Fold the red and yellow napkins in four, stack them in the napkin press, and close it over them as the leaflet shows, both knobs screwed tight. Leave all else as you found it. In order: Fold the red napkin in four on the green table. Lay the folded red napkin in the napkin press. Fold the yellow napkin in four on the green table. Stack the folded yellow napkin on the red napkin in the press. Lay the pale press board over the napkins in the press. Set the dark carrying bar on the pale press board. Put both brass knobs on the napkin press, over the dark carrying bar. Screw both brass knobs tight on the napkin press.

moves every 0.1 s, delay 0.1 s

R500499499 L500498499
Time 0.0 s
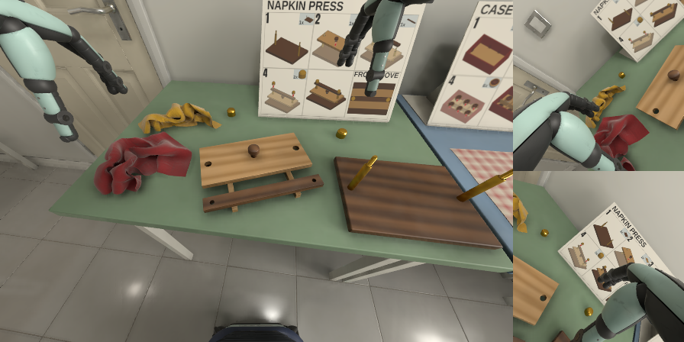C552 R532528318500600500499500600081t513490603i520589604m505590605e598504264 L447530299500600500501500400081t513510603i520411604m505410605e380514255 E500528

hold
Li501500500
Lm501500500
Li502500500m502500500
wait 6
Ri501500500
Rm501500500
Ri502500500m502500500
hold
hold
hold
hold
hold
R501495498 L501496498
R501489497501500500500e499492498 L501490497501500500500e500490496
R500483496e498483495 L500483496e500480491
R500477495501500500500e497476493 L500477495e500474489
R500474496e496475494 L500475496e502473491
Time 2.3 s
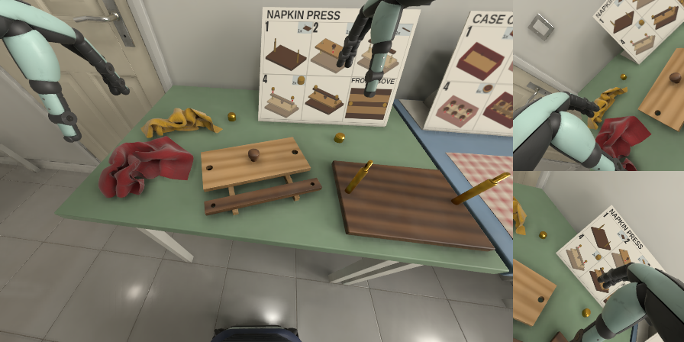C550 R532529321500600501499499600081t513490603i520589604m505590605e598503264 L447531301500600501501501400081t513510603i520411604m505410605e380512255 E500528

R500471499e495474494 L501471498501500500500e503471492
R500475500e496475494 L501475500e502474493
R500480500e497477494 L500479500e502476494
R501480500e497478494 L500480499e502477494
R501480499501500500500e497479495 L500481499e502479495
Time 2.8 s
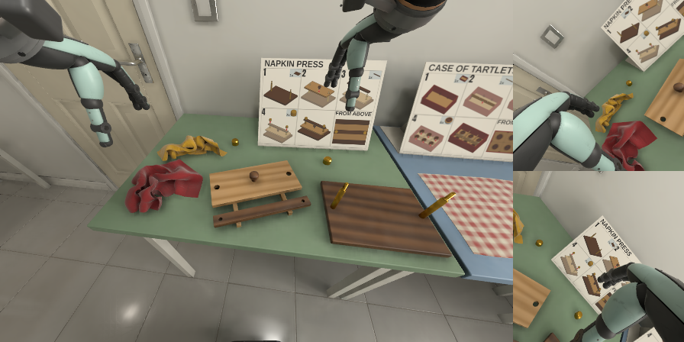C545 R532533331500600501499499600081t513490603i520589604m505590605e596506270 L447535311500600501501501400081t513510603i520411604m505410605e381515260 E500528

R500480499e497479495 L500480499e502479495
R500481499e496479496 L500480499e502478495
R500481499e496479496 L500481499e502478496
R500479500e496477496 L501478500500500500500e503477496
R500478500e495477496 L501478500e503476496
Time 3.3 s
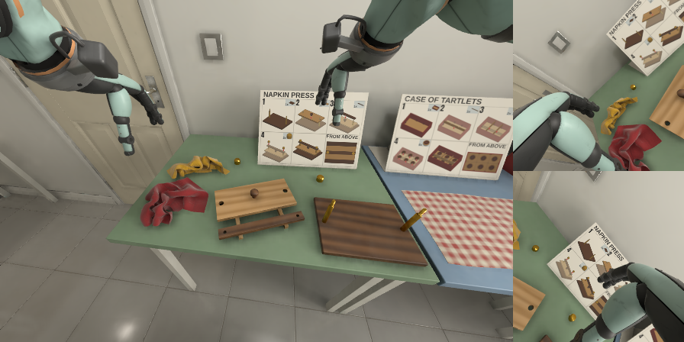C541 R532537340500600502499498600081t513490603i520589604m505590605e594509276 L447540320500600501501501400081t513510603i520411604m505410605e382517265 E500528

R501479500e495477496 L500479500e503477495
R501481500499500500500e496479496 L500480500e502479496
R500481500e495479497 L500480500500500500500e503479497
R500481501e496479497 L501481500e503479497
R500485500e497480497 L500485500e502480497
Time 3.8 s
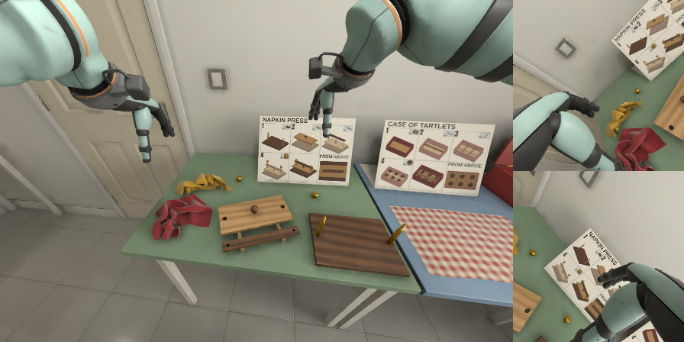C538 R532541348500600500499500600081t513490603i520589604m505590605e592512281 L446544329500600501501501400081t513510603i520411604m505410605e383521271 E500528

R500492500e498487498 L500491500499500500500e502486499
R501497500e498495500 L500497500e502495501
hold
R500498500
hold
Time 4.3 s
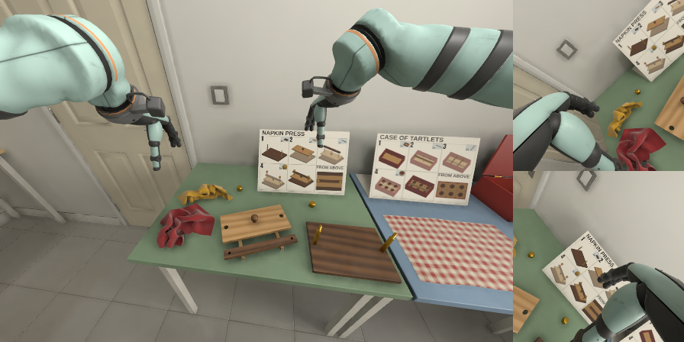C536 R532546353500600500499500600081t513490603i520589604m505590605e591514284 L446548334500600499501499400081t513510603i520411604m505410605e384522274 E500528

R500497497500500500500
hold
L501497498 B501505499
B502515497
B503526495
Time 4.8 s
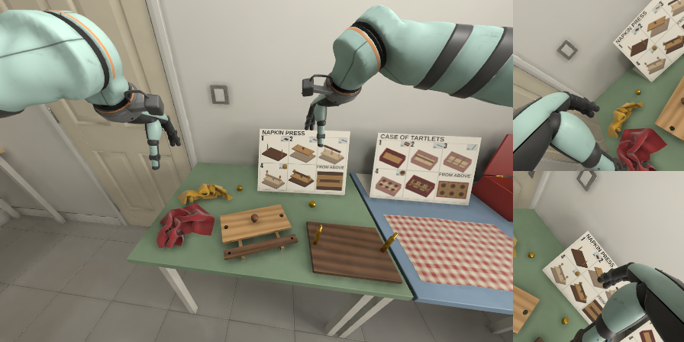C536 R532546353500600500499500600081t513490603i520589604m505590605e589514285 L446547333499600500501500400081t513510603i520411604m505410605e381522275 E500528

B504535493
B506543492
B507551490
B507557489
B508562488
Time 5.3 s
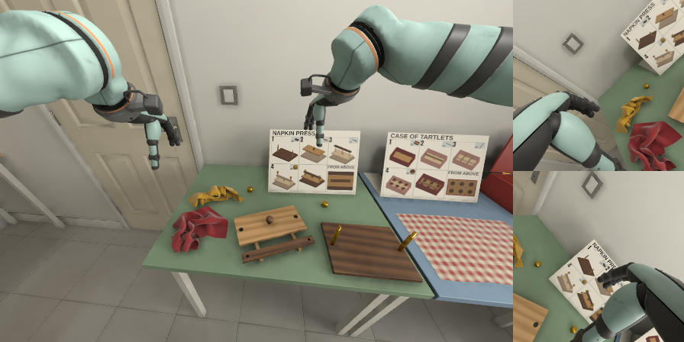C536 R532545353500600500499500600081t513490603i520589604m505590605e590514285 L446548333500600500501500400081t513510603i520411604m505410605e383522274 E500528

B509564487
B509565487
B508564488
B508562488
B508558488
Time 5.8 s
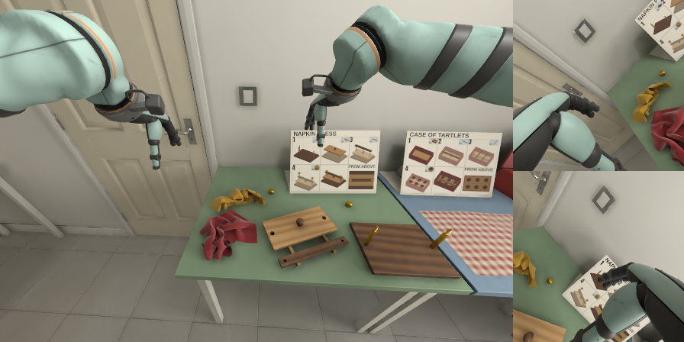C536 R532546353500600500499500600081t513490603i520589604m505590605e592514284 L447548333500600500501500400081t513510603i520411604m505410605e384522274 E500528

B507552490
B505544491
B504536493
R505498498 B504527495
B503517497
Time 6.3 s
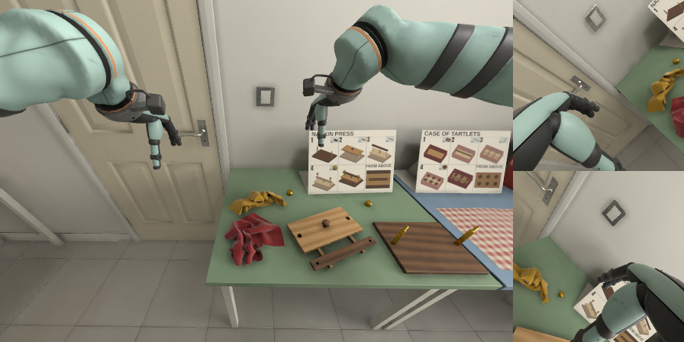C536 R533545353500600500499500600081t513490603i520589604m505590605e592514284 L447548333500600500501500400081t513510603i520411604m505410605e384522274 E500528

hold
hold
hold
hold
hold
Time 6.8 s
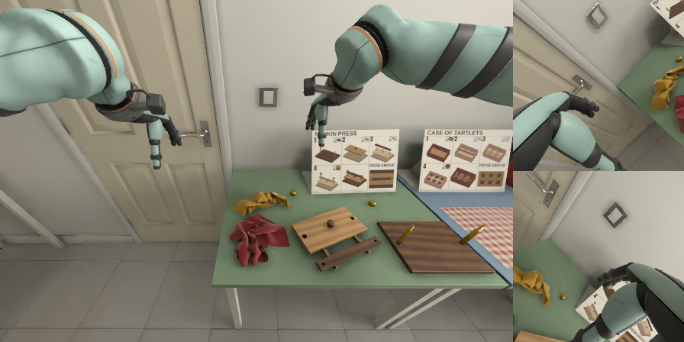C536 R532545353500600500499500600081t513490603i520589604m505590605e591514284 L447547333499600500501500400081t513510603i520411604m505410605e383522274 E500528

hold
hold
hold
hold
hold
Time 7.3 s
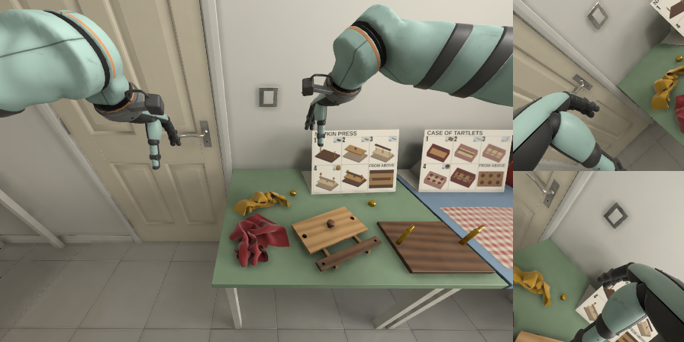C536 R532545353500600500499500600081t513490603i520589604m505590605e591514284 L447548333500600500501500400081t513510603i520411604m505410605e384522274 E500528

R499499498500500501500
R495501497498500504500
R491503495497501509500e502504501
R486505492495502514500e504504500
R482505489492502519500e505507501
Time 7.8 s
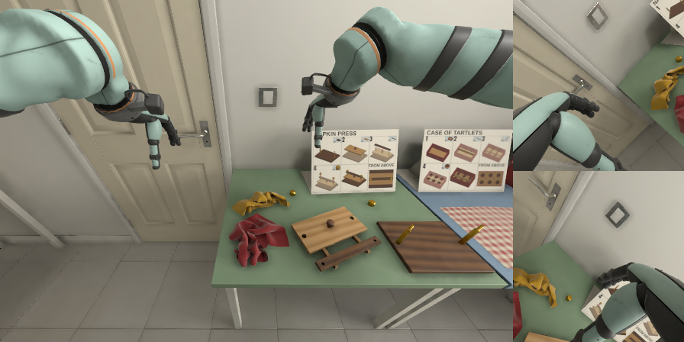C536 R529547351490599497500503600081t513490603i520589604m505590605e592515284 L447548333500600500501500400081t513510603i520411604m505410605e384522274 E500528

R478504486490503524500e506508501
R474502484487505528500e508511501
R472497482484508532500e508511501
R471491481480510537500e511513499 L500499499
R471484482475513541500e511514499
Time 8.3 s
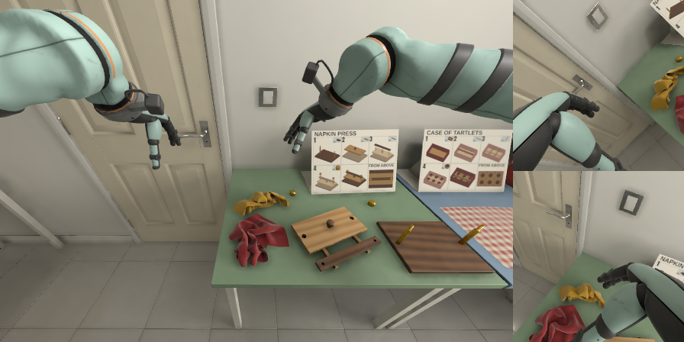C536 R513547343442578478503529596081t513490603i520589604m505590605e597520284 L446548333500600500501500400081t513510603i520411604m505410605e384522274 E500528

R475475484471515543500e512516499
R481468488466517545500e513517498
R489462495460520547500e513515496
R499460504455522548500e513517496
R511462513451522549500e514516494
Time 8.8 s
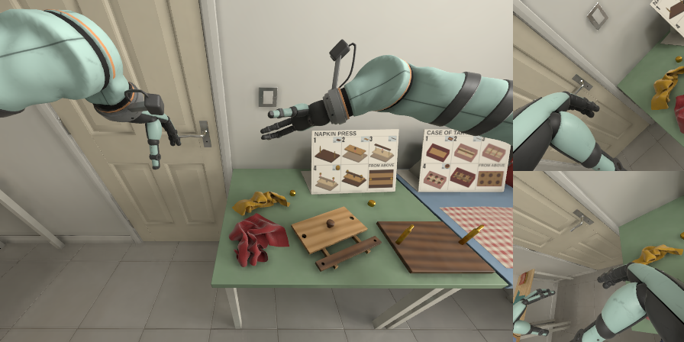C536 R501531338402502479488574567081t513490603i520589604m505590605e603526282 L446548333500600500501500400081t513510603i520411604m505410605e384522274 E500528

R522468521447522549500
R532478528444523548500
R541492532442523548500
R546508532441522547500
R548523529441522546500
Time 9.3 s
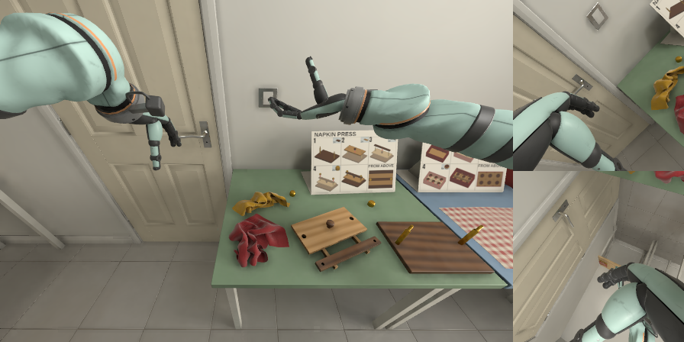C536 R519517356452443567422562497081t513490603i520589604m505590605e612535276 L446548334500600500501500400081t513510603i520411604m505410605e383522274 E500528

R547536522442523544500e511513490
R543547512444523541500e510512490
R539555501446523538500e509508489
R533556490449523535500e508506489
R526556481451523532500e507506490
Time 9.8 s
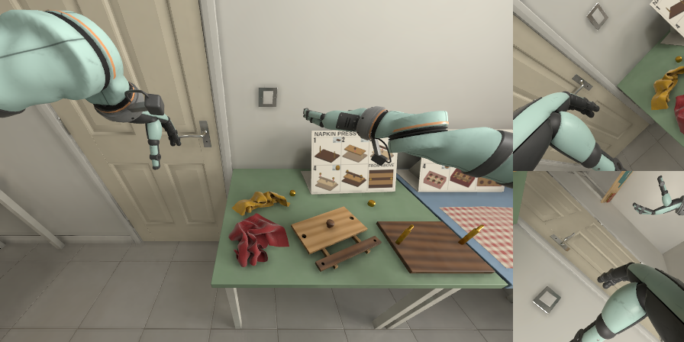C536 R545545364509528596402484514081t513490603i520589604m505590605e618541269 L446548333500600500501500400081t513510603i520411604m505410605e383522274 E500528

R521552473455522527500e505505492
R516547468458521523500e505503491
R511540466462520519500e504504494
R508533465467518515500e503505495
R506525467471515512500e504502493
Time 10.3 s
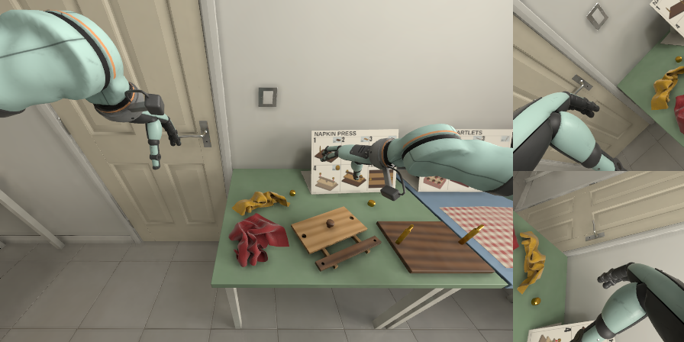C536 R555572349511588546428475565081t513490603i520589604m505590605e621542264 L446548333500600500501500400081t513510603i520411604m505410605e383522274 E500528

R504519470476512509500e502502496
R502514475481510506500
R501509481486507504500
R500505488490504503500
R500501494495502501500
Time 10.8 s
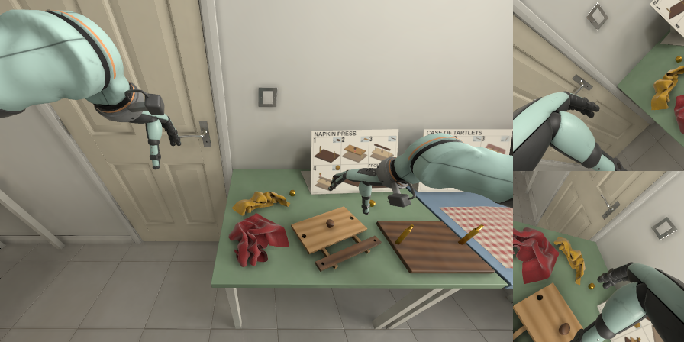C536 R557583333501600505447497585081t513490603i520589604m505590605e623542261 L446548333500600500501500400081t513510603i520411604m505410605e383522274 E500528

hold
hold
R499498499
hold
E500504
E501516
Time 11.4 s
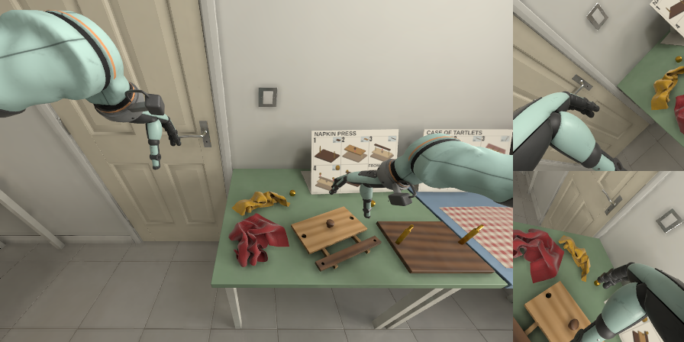C536 R557583331500600500449500586081t513490603i520589604m505590605e623542261 L446548334500600500501500400081t513510603i520411604m505410605e383522274 E500528

E502527
E502525
hold
hold
hold
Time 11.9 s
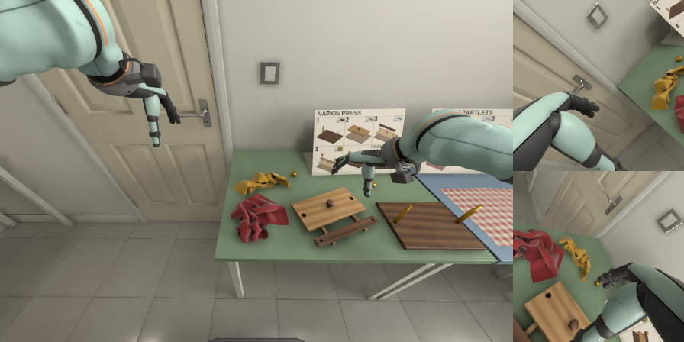C542 R557581332500600500449500586081t513490603i520589604m505590605e623540261 L447546335500600500500500400081t513510603i520411604m505410605e384520275 E500534

hold
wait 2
R489513501500487500500t500501500i500497501m500499500 L494515497500506500500t500499500i500503501m500501500
R478527503500474500500t500506501i500491501m500493500 L487533495500513500500t500494501i500509501m500507500
R474531504500470500500t500511501i500486501m500488500 L484539496500515500500t500489501i500514501m500512500
R474531504500469500500t500515501i500488500m500488500 L484538496500514500500t500485501i500512500m500512500
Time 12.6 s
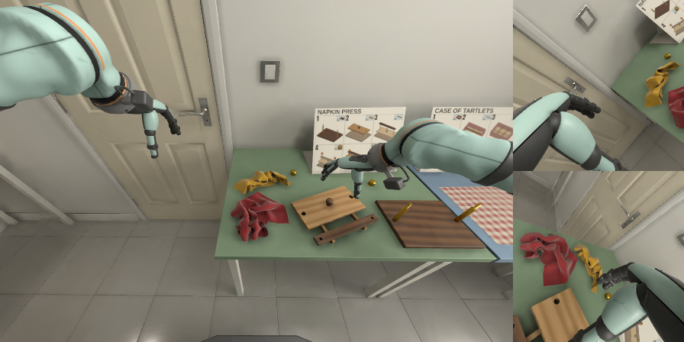C542 R550591333500600500425500567074t513495604i520580606m505583605e620548268 L443557334499600500485500401074t513505604i520420606m505417605e377527271 E500534

R474531503500469501500t500513500i500490500m500488500 L485538495500514500500t500487500i500510500m500512500
R475530503501469501500t500512500i500489500m500488500 L486538495500515499500t500488500i500511500m500512500
R476531503501469500500t500512500i500489500m500488500 L486537495500515499500t500488500i500511500m500512500
R475531503501470500500t500511500i500490500m500489500 L486536495500514500500t500494500i500504500m500505500
R472534504501475500500t500508499i500498499m500497499 L488530496500512500500t500496500i500504500m500505500
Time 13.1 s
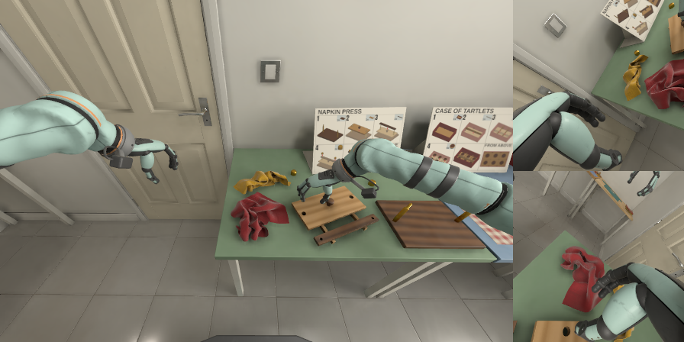C542 R536609336499600500401499513037t513514605i520563606m505565605e609565282 L435579331500600500458500409039t513487605i520436606m505434605e369537262 E500534

R469537505501481500500t500499500i500498500m500498500 L491522497500509500500t500501500i500501500m500501500
R466540506501490500500t500499500i500499500 L495512498t500493499i500505499m500504499
R467540505501497500500t501510498i500493499m500493499 L499503498500501500500t500499500i500501500m500502500
R479525502t500502500i500499500m500498500 L501499498t500494499i500504499m500504499
Rt500507499i500496499m500496499 Lt500501500i500499500m500500501
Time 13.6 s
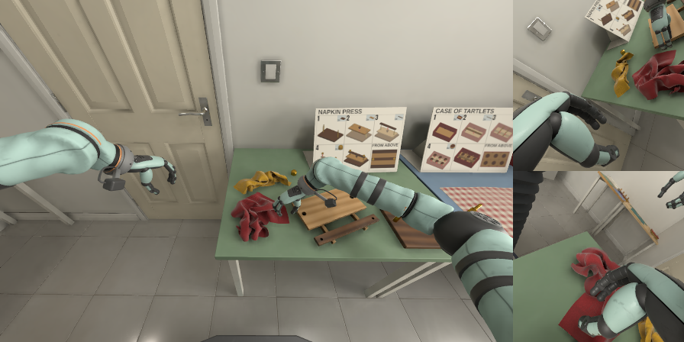C542 R520630338499600500400499495025t513521604i520558605m505560605e594579290 L433586331500600500451500413032t513483604i520439605m505438605e368539259 E500534

Rt499497501i500502501m500501501
R501498499500500500500 Lm500499500
hold
Ri500501500
Rt500499500
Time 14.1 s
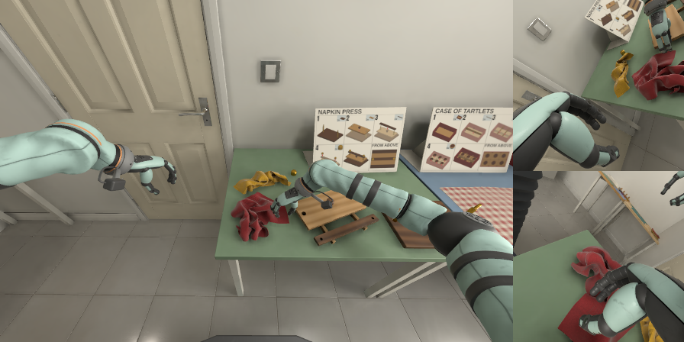C542 R520630339500600500400500495029t512519605i520560606m505561606e594579291 L433586331500600500451500413033t513484604i520438605m505437605e368539259 E500534

R501498499
R502497499 L501497498
R502496498
L501497498
hold
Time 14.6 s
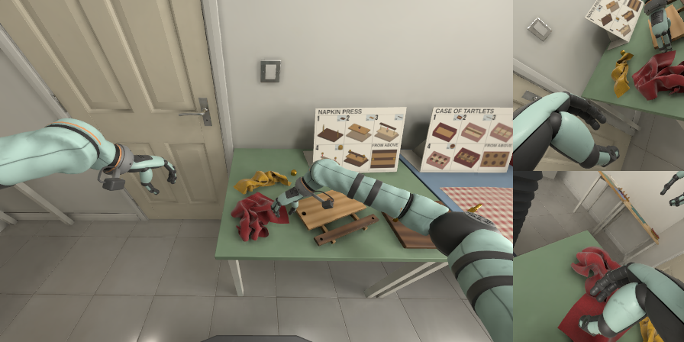C542 R520629338499600500400499495030t512518604i520561606m505561606e594579291 L433585330500600500451500413034t513484604i520438605m505437605e368539259 E500534

hold
R499511501500503500500
R498523503500505500500
R499521502500504500500
R500515501
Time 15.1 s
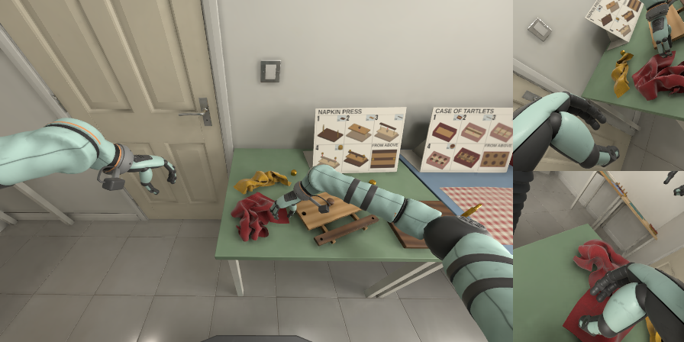C542 R519637339500600499400500500030t512518604i520561606m505561606e592583290 L433585330500600500451500413034t513484604i520438605m505437605e368538259 E500534

R500512500501501500500
R500509499
hold
R500500499
hold
hold
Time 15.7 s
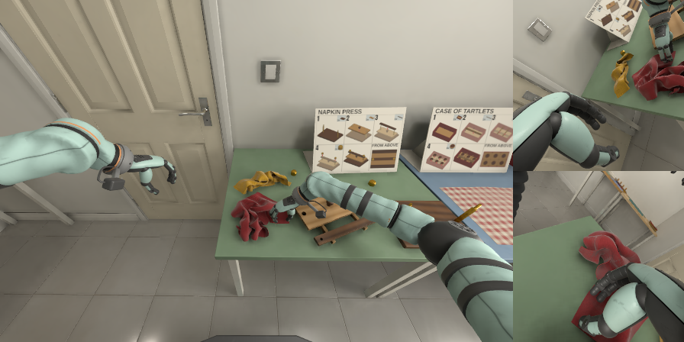C542 R519641340500600500400500501030t512518604i520560605m505560605e591585289 L433585330500600500451500413034t513484604i520438605m505437605e368539259 E500534

Rt500503500i500497500m500497500
Rt500505500i500495500m500495500
Rt500505500i500494500m500495500
Rt500505500i500494500m500495500
Rt500505500i500494500m500495500
Ri500494500m500495500
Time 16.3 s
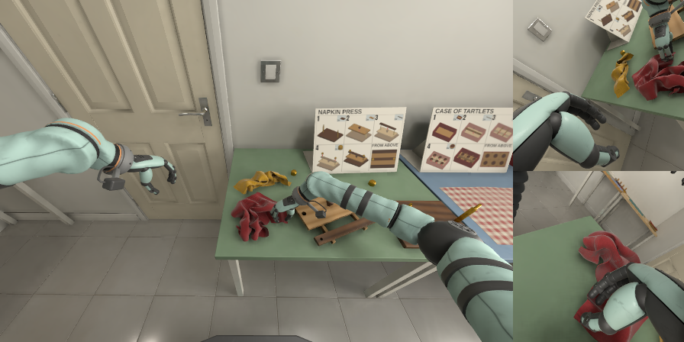C542 R519641340500600500400500501017t512524605i520553606m505554605e591585289 L433585331500600500451500413034t513484604i520438605m505437605e368539259 E500534

Rt500505500i500494500m500495500
Rt500505500i500494500m500494500
Rt500505500i500494500m500494500
Rt500505500i500493500m500494500
Rt500505500i500493499m500494500
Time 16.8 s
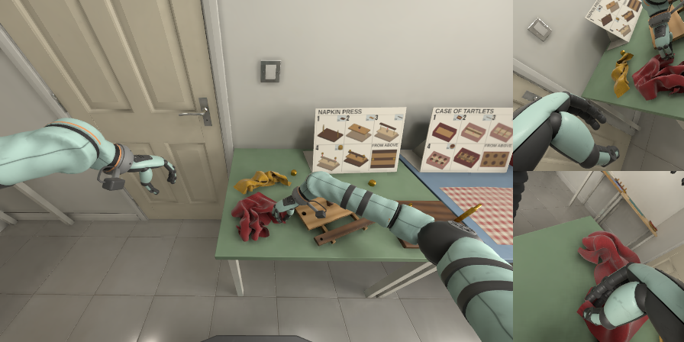C542 R519641340500600500400500501002t513530605i520545606m505545606e591585289 L433585331500600500451500413034t513484604i520438605m505437605e368539259 E500534

Rt500505500i500493498m500494500
Rt500507499m500494499
Rt500506499i499496499m500497499
Rt501512497i497495498m499495497
Rt501514496i497494498m499493497
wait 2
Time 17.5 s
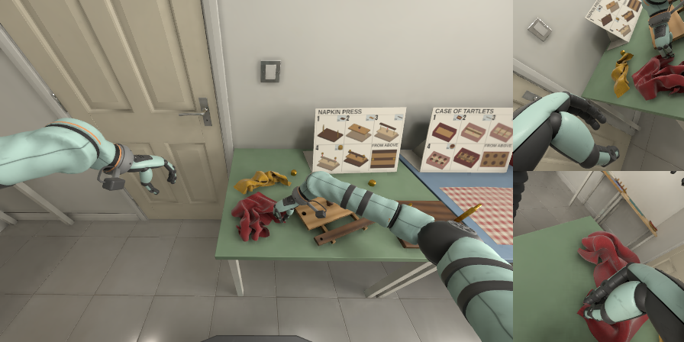C542 R519641340500600500400500501000t512531606i521541605m505542606e591585290 L433585331500600500451500413034t513484604i520438605m505437605e368539259 E500534

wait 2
R502487499
R502474499
R501468499
R500469498
R500481498
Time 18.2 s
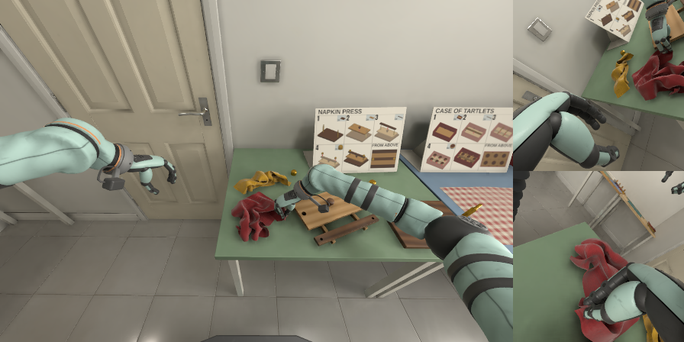C542 R519630340500600500400500501000t512531606i520539605m506542607e594579290 L433585330500600500451500413034t513484604i520438605m505437605e368538259 E500534

R500493499
hold
hold
hold
hold
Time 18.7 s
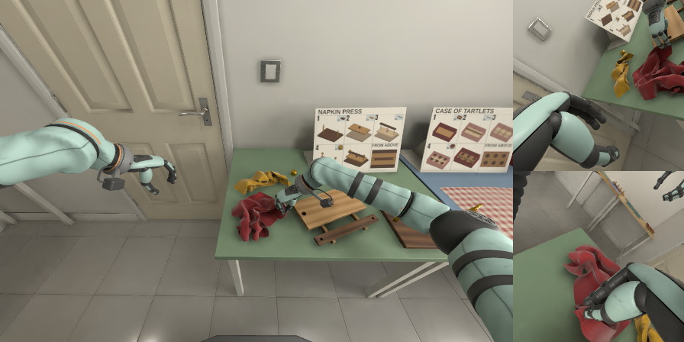C542 R519627340500600500400500501000t512531606i520539605m506542607e594578291 L433585330500600500451500413034t513484604i520438605m505437605e368538259 E500534

hold
R500499498
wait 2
R492474504 L509500504
R484448508 L517500508
R481440509 L519501510
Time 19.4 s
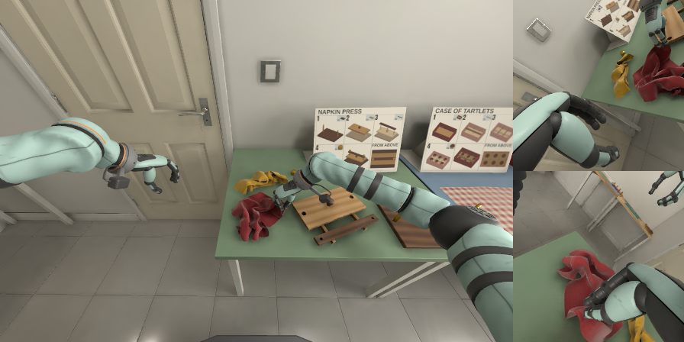C542 R516620341500600500400500501000t512531606i520539605m506542607e593576292 L436586332500600500451500413034t513484604i520438605m505437605e368539261 E500534

R481439509500501500500 L519501510500500499500
R484439508500503501500 L518501508500498496500
R486440506501505503500 L517503506500495492500
R489441504502507504500 L515504504500492488500
R492441504502510504500 L514505502499490484500
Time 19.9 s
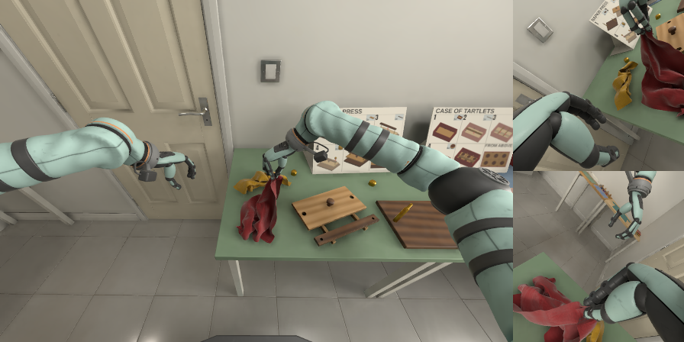C542 R507587346497600501400497507000t512531606i520539605m506542607e587558299 L446588337509600499455503411034t513484604i520438605m505437605e373543270 E500534

R494442503502513506500 L512506501498487479500
R496443501503515507500 L511508500498485476500
R497443500503516507500e504469495 L510509499499484475500
R497443501503517507500 L510509498499483474500
R497443500503517508500 L511510497498484473500
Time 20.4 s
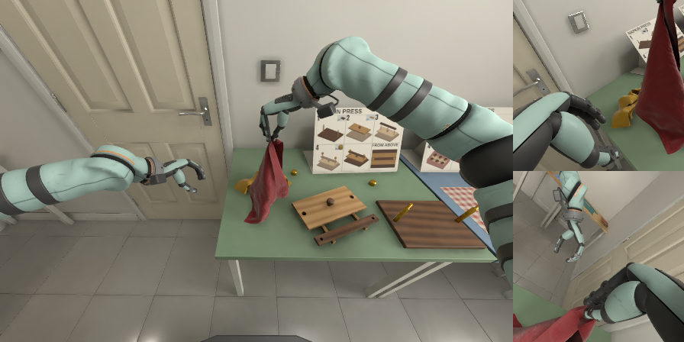C542 R504555348488599508407486533000t512531606i520539605m506542607e587541298 L453592338549587504485513402034t513484604i520438605m505437605e370550267 E500534

R497443500503516508500 L512511497498484473500
R498443501503516507500 L512511497498483473500
R497443501504517507500 L512511498498483473500
R497443500504517507500 L512511498498483474500
R498447499503515507500 L511510498498484476500
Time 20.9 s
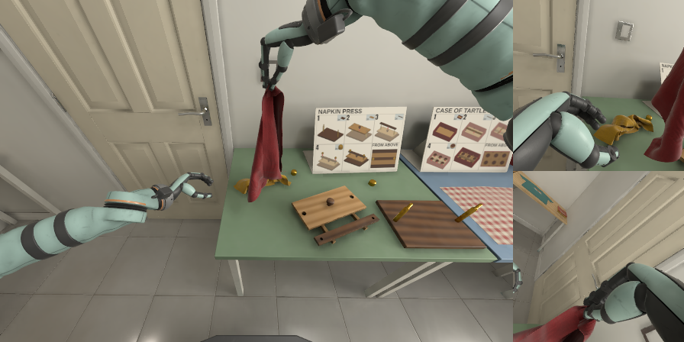C542 R501521349477595520427470561000t512531606i520539605m506541607e585520293 L461598338584549524525505403034t513484604i520438605m505437605e372581259 E500534

R499467499502509505500 L507505498499490485500
R500489499 L503501499500496494500
hold
hold
hold
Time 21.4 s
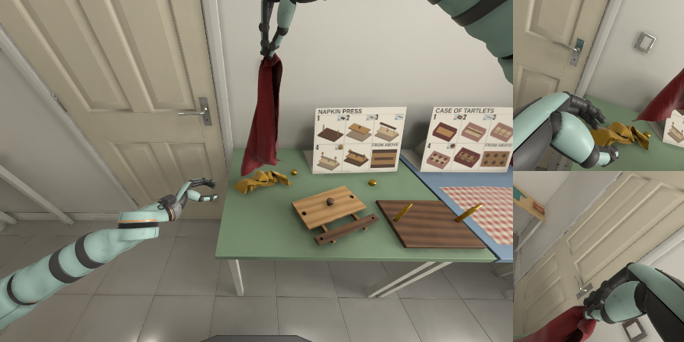C542 R501513350475594524433466566000t512531606i520539605m506541607e583516292 L463599338587537532534499406034t513484604i520438605m505437605e376593256 E500534

hold
hold
hold
hold
hold
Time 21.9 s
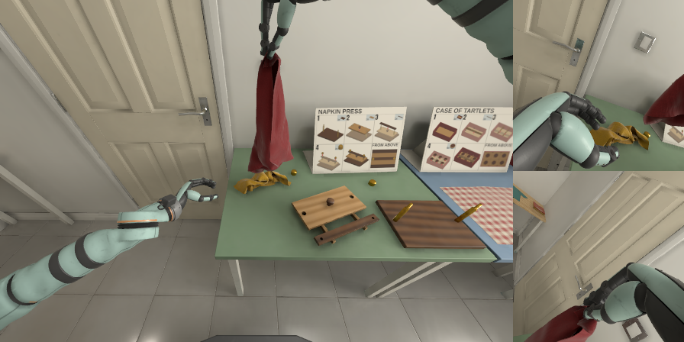C542 R501513349475594524433465566000t512531606i520539605m506541607e583516292 L463599338587537532534500406034t513484604i520438605m505437605e376593256 E500534

hold
hold
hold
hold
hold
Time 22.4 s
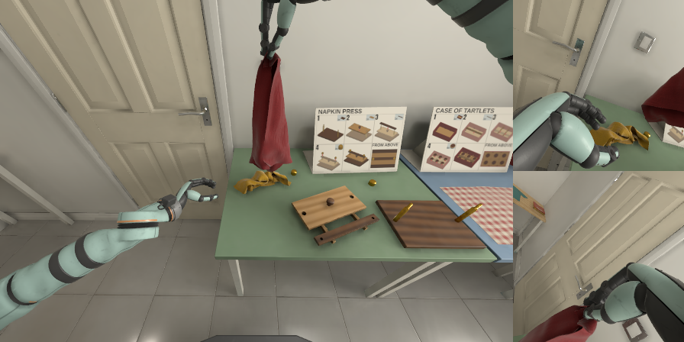C542 R501513349475594524433465566000t512531606i520539605m506541607e583516292 L463599338587537532534500406034t513484604i520438605m505437605e376593256 E500534

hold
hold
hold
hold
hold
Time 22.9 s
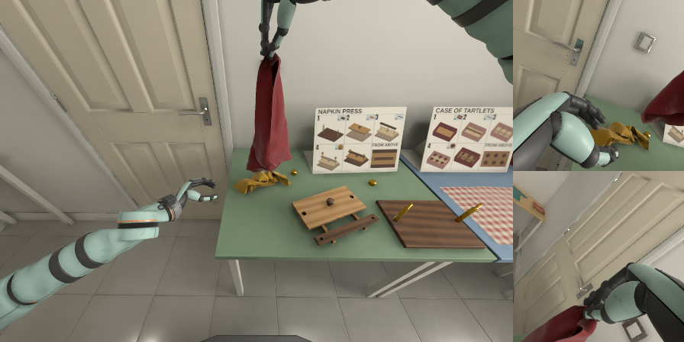C542 R501513349475594524433465566000t512531606i520539605m506541607e583516292 L463599338587537532534500406034t513484604i520438605m505437605e376593256 E500534

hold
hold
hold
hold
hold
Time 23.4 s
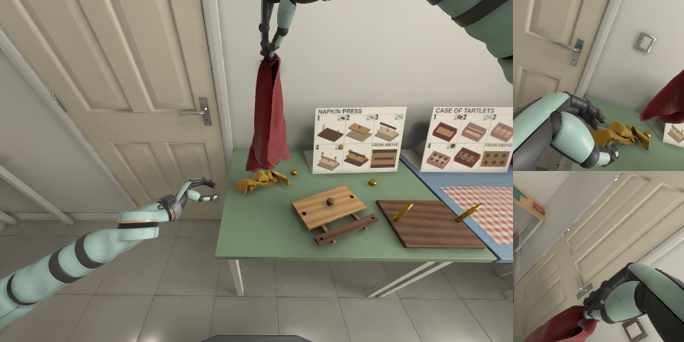C542 R501513349475594524433465566000t512531606i520539605m506541607e583516292 L463599338587537532534500406034t513484604i520438605m505437605e376593256 E500534

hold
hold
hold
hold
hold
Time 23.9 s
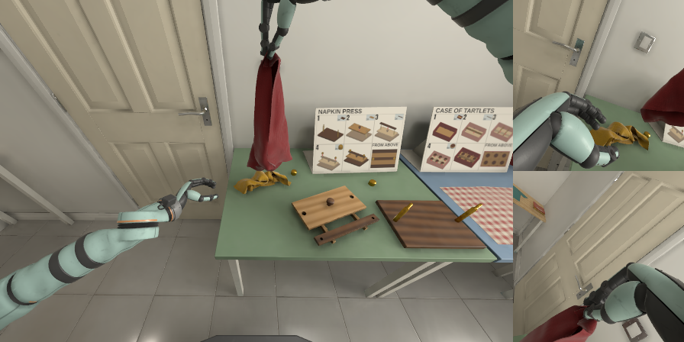C542 R501513349475594524433465566000t512531606i520539605m506541607e583516292 L463599338587537532534500406034t513484604i520438605m505437605e376593256 E500534

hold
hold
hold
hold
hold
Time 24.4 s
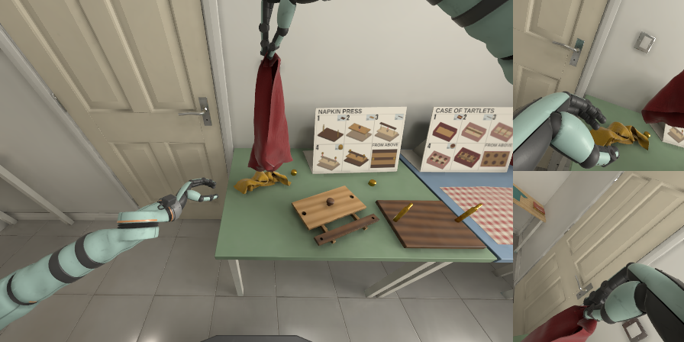C542 R501513349475594524433465566000t512531606i520539605m506541607e583516292 L463599338587537532534500406034t513484604i520438605m505437605e376593256 E500534

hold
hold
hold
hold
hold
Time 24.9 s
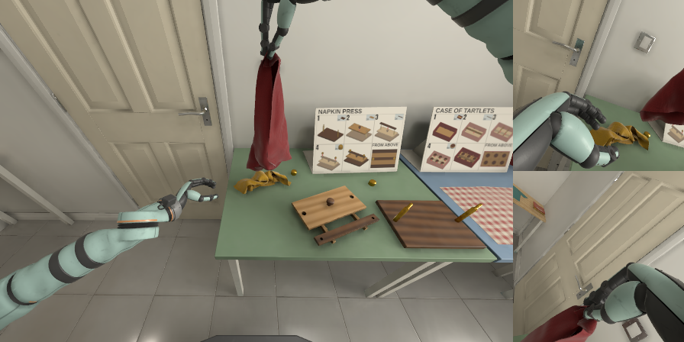C542 R501513349475594524433465566000t512531606i520539605m506541607e583516292 L463599338587537532534500406034t513484604i520438605m505437605e376593256 E500534

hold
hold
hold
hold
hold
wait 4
